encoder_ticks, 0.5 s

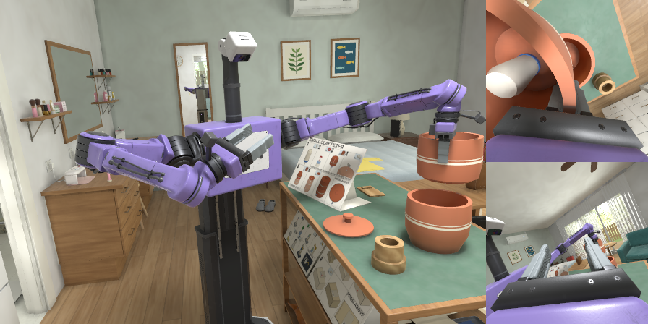R joints 133 68 42 105 67 -83 108, 477 -179 465, -2 92 40, 96 14 -25, 66. L joints 114 55 76 57 -35 -127 -113, 579 486 306, 2 -3 -100, 35 -94 3, 15. Torso joints 821. Base. Camera 1124 -618 601, -83 50 -25, 53 85 -6
3565,2825,2522,3243,2806,1106,3277,66,3348,2672,2917,2696,1647,601,767,15,821,0,0,2048

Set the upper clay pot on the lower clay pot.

3564,2833,2518,3247,2802,1100,3276,66,3316,2622,2961,2733,1639,571,872,0,826,0,0,2048
